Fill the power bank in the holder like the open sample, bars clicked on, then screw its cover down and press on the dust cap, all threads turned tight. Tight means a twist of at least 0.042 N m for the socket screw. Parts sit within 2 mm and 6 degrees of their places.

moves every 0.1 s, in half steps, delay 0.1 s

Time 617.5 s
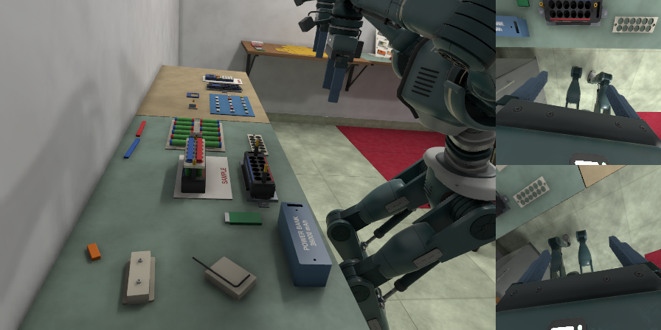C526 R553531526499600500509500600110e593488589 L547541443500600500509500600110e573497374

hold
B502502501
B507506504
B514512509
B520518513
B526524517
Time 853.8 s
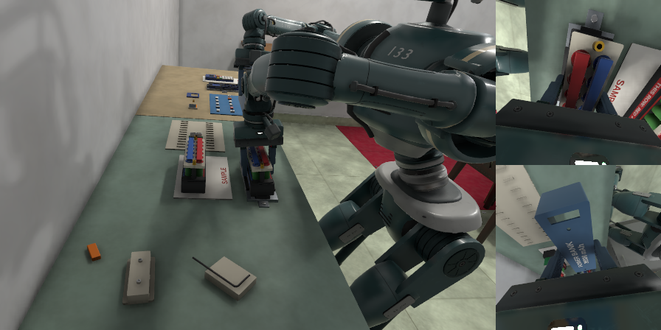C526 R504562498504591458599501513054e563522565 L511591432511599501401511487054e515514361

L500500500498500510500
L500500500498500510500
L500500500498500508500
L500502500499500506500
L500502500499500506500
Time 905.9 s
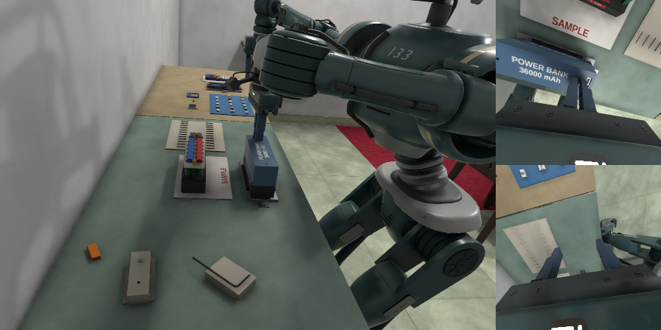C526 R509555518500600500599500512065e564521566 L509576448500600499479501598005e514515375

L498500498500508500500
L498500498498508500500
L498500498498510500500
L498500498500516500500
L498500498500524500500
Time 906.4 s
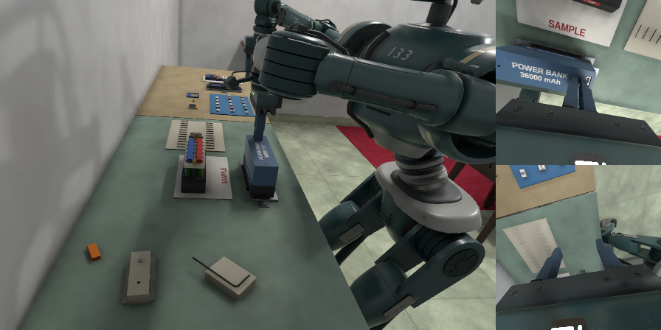C526 R509555518500600500599500512065e564521566 L509576448500600499488501599005e514515375

L498500498500528500500
L498500498500528500500
L498500498500526500500
L498500498500526500500
L498500500500520500500
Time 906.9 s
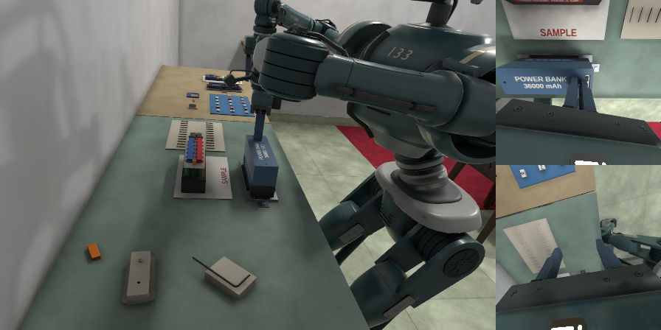C526 R509555518500600500599500512065e564521566 L509576448500600499512501599005e514515375

L498500500500512500500
L498500500500508500500
L498500498500510500500
L498500498500510500500
L498500500500510500500
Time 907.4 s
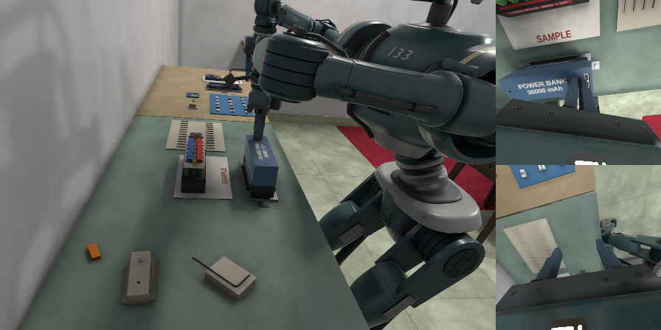C526 R509555518500600500599500512065e564521566 L509576448500600499526501597005e514516375

L498500500500516500500
L498500500500520500500
L498500500500514500500
hold
hold
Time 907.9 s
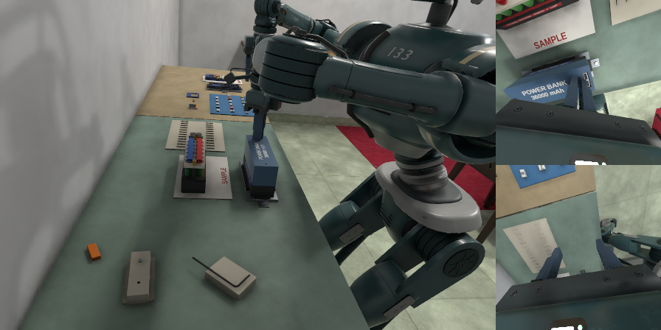C526 R509555518500600500599500512065e564521566 L509575448500600499539501592005e514516375

L500500500500512502500
L498500500500524502500
L498500500500528500500
L498500500500526500500
L498500500500520500500
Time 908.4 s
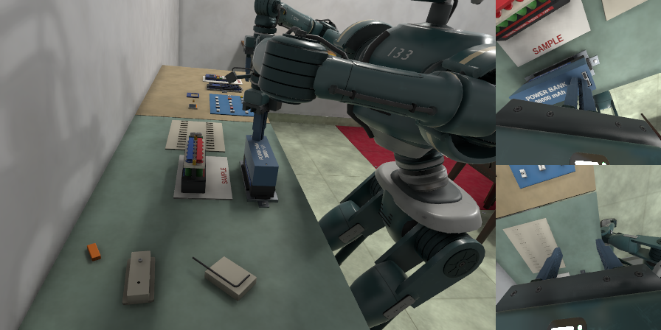C526 R509555518500600500599500512065e564521566 L509576448500600499552501586005e514516375

L498500500500512500500
L498500500500508500500
L498500500500508500500
L498500500500510500500
L498500500500510500500
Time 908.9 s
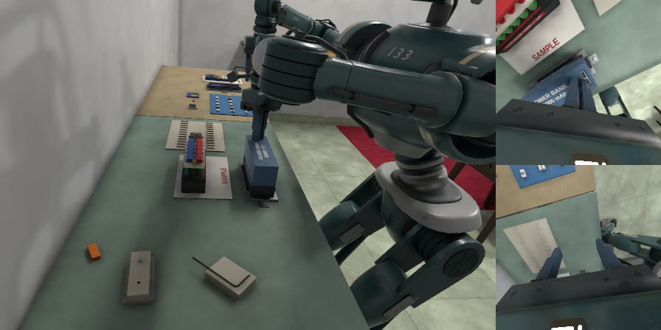C526 R509555518500600500599500512065e564521566 L509576448500600499563501578005e514517375

L498500500500516500500
L498500500500524500500
L498500500500528500500
L498500500500528500500
L498500500500528502500
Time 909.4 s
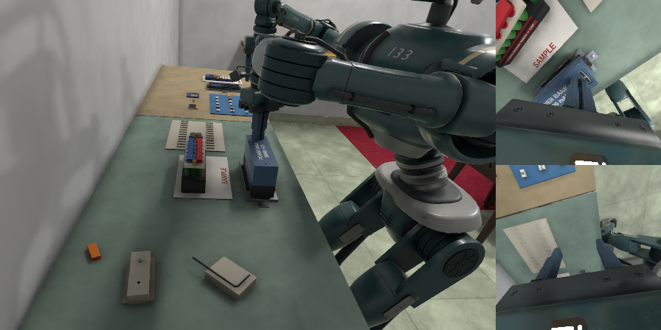C526 R509555518500600500599500512065e564521566 L509576448500600499576501565005e514517374

L498500500500526502500
L498500500500526500500
L498500500500528500500
L498500500500528500500
L498500500500526502500
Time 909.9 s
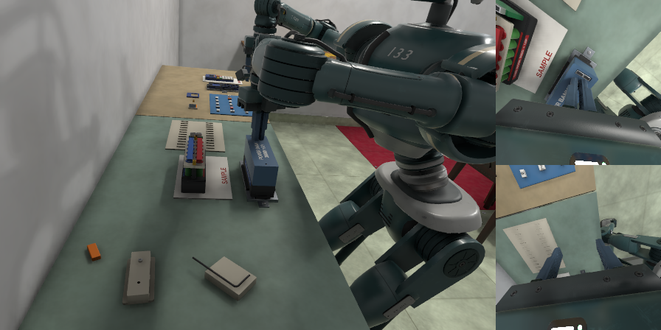C526 R509555518500600500599500512065e564521566 L509576448500600499590500544005e514518374

L498500500500516502500
hold
hold
L498500500500500500510
L498500500500500500508
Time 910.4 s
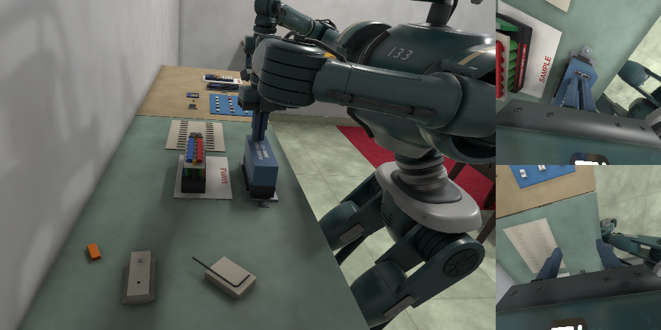C526 R509555518500600500599500512065e564521566 L509576448500600499595501532005e513518374

hold
hold
L500500502498492500500
L498498508498454500500
L497498512500412502500
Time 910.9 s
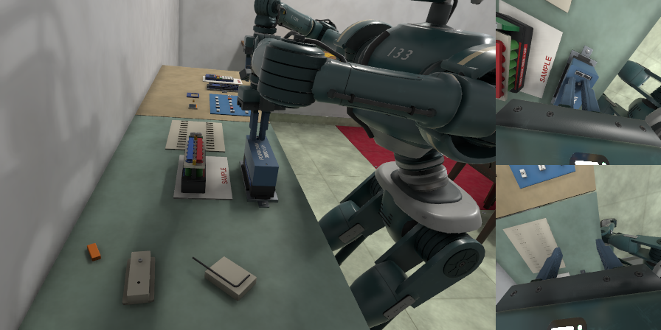C526 R509555518500600500599500512065e564521566 L509575448500600498594501534013e514518375

L498498508500394502500e501488506
L500500502500390500500e501486504
L500500500500390500500
L500500500500388500500
L500500502500390500500
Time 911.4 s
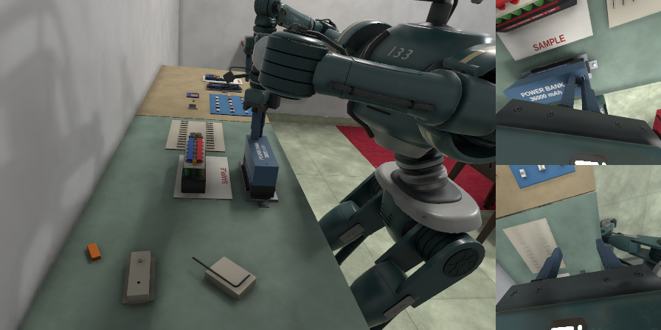C526 R509555518500600500599500512065e564521566 L508575450500600498528502596014e514515377

L502500502502390500500
L501500504502390500500
L501498504502394500500
L501498506502420500500
L499498506502448500500
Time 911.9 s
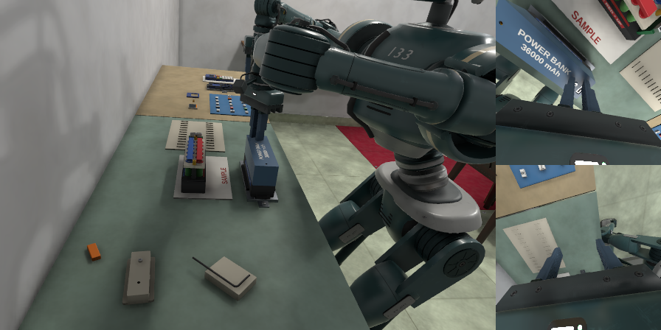C526 R509555518500600500599500512065e564521566 L508575449500600498433501574014e514513376

L497500505502460502500
L497500503502462502500
L497500503502464500500
L495498503500460500500
L496498501500434502500
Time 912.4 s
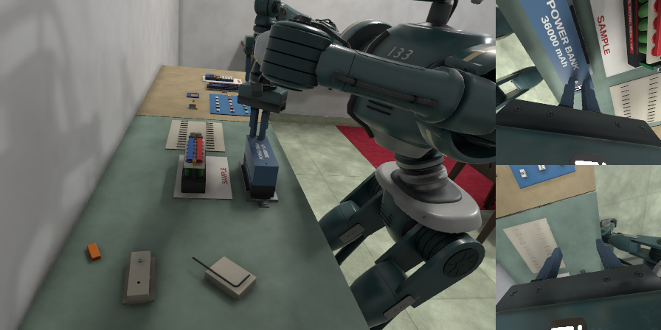C526 R509555518500600500599500512065e564521566 L509575450500600499409500540014e514512377

L498500502502406502500e503480503
L498500502502392502500
L500500500500398500500
L500500500500436500500
L500500500500476500500
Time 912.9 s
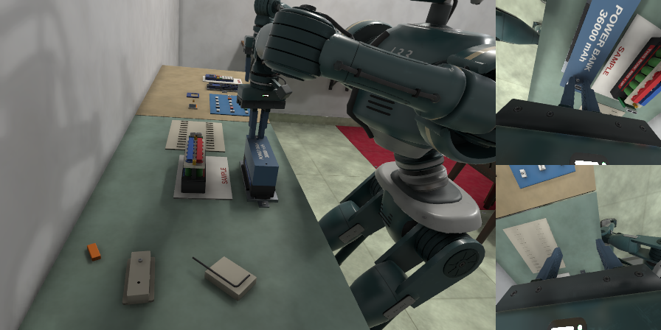C526 R509555518500600500599500512065e564521566 L508575450499600499408499461013e515508377

hold
hold
hold
L503500495
L506502491500500500487
L504502493
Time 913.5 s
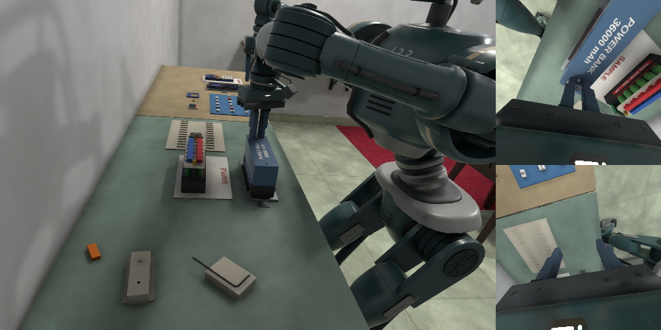C526 R509555518500600500599500512065e564521566 L509575449499600499413499452013e515508377

hold
L500500498
L500500498498502500500
L500500498498512500500
L500500498500522500500
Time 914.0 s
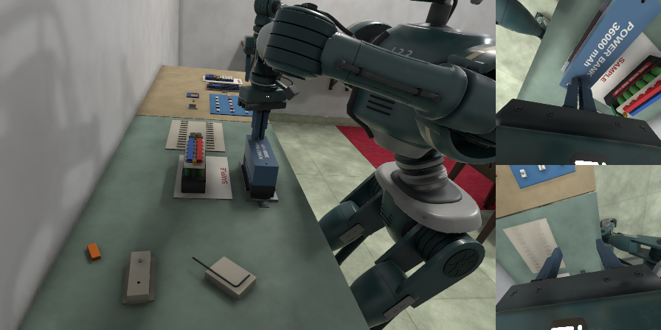C526 R509555518500600500599500512065e564521566 L509575449499600499412499452005e515508376

L500500498500520500500
L500500498500514500500
L500500498500510500500
L500500498500510500500
L500500498498510500500
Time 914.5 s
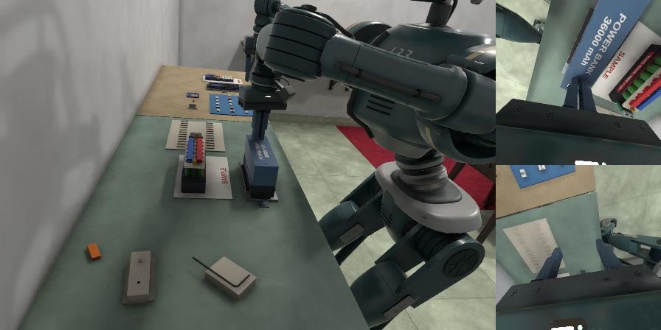C526 R509555518500600500599500512065e564521566 L509575449499600499406499465005e515508376

L500500498498512500500
L500500500500518500500
L500500500500522498500
L500500500500520500500
L500500500500514500500
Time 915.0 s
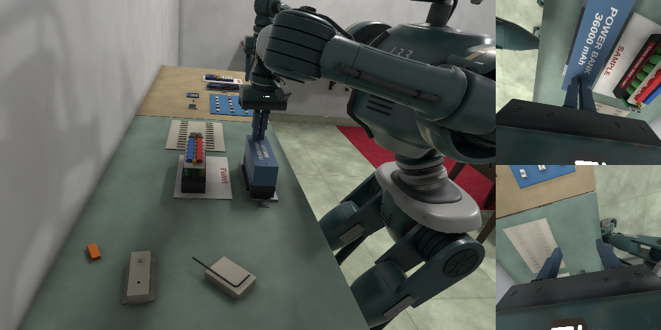C526 R509555518500600500599500512065e564521566 L509575449500600499402499478005e515509376

L500500500500510500500
L500500500500510500500
L500500500500510500500
L500500500500512500500
L498500500500518500500
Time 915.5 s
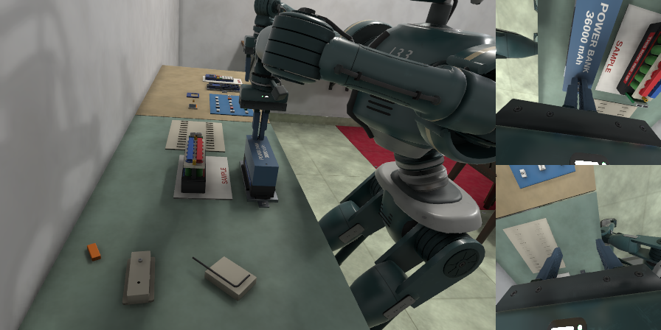C526 R509555518500600500599500512065e564521566 L509575449499600499401499489005e515509376

L498500500500522500500
L498500500500514500500
L498500500500506500500
hold
hold
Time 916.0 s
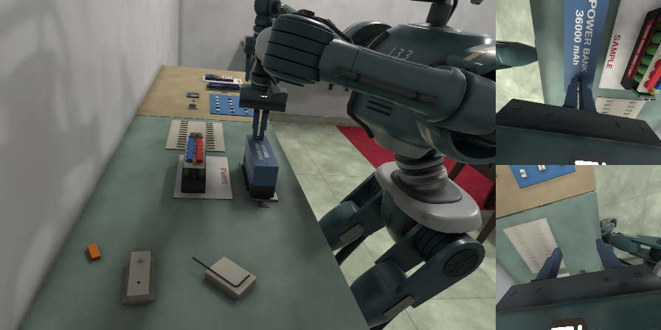C526 R509555518500600500599500512065e564521566 L509575449500600499400500502005e514510376

hold
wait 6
L500500500500512502500
L500500500500522500500
L500500500500528500500
L498500500500526500500
